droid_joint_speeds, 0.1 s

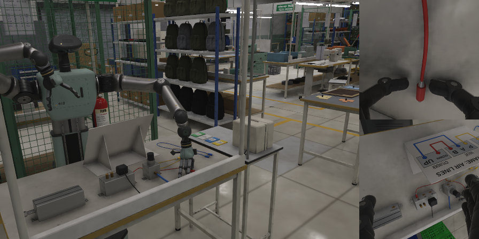R joints 138 47 -83 139 -61 48 118, 288 -62 420, 0 35 -94, 0 94 35, 126, tips 0 -75 145, 23 74 147, 0 74 147, -23 74 147. L joints 89 52 -120 66 -53 6 59, 607 498 1, 15 4 -99, -65 76 -7, 26, tips 0 22 128, 23 -102 129, 0 -21 131, -23 -103 129. Torso joints 738. Base. Camera 1862 -260 754, -84 47 -29, 49 87 -2

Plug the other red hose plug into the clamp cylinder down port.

[0.00, 0.00, 0.00, 0.00, 0.00, 0.00, 0.00, 0.00, 0.000, 0.000, 0.000, 0.000, 0.000, 0.000, 0.000, 0.000, 0.000, 0.000, 0.000, 0.000, 0.00, 0.00, 0.00, 0.00, 0.00, 0.00, 0.00, 0.86, 0.000, -0.021, -0.002, 0.000, 0.000, 0.000, 0.000, 0.010, 0.000, 0.000, 0.000, 0.000, 0.000, 0.000, 0.000, 0.00]
